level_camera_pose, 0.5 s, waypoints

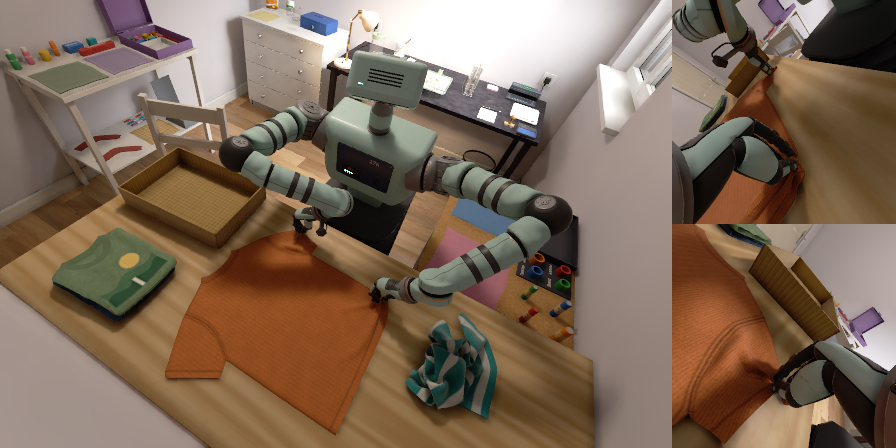R -11 782 643, 0 100 0, -87 0 49, 0, tips 13 37 102, 17 47 104, 1 44 103. L 224 781 423, 0 100 0, 87 0 -48, 0, tips 13 -34 103, 18 -47 105, 1 -45 104. Base. Camera 794, 9 75 66, 99 -12 0
R497695411500600500413500549000t500500500i500500500m500500500 L556695356500600500587500452000t500500500i500500500m500500500 B500500500

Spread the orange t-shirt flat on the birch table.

R497692410501600501412501548000t506533477i499475486m503491495 L556693355500600500589500454000t506464476i498526485m503511494
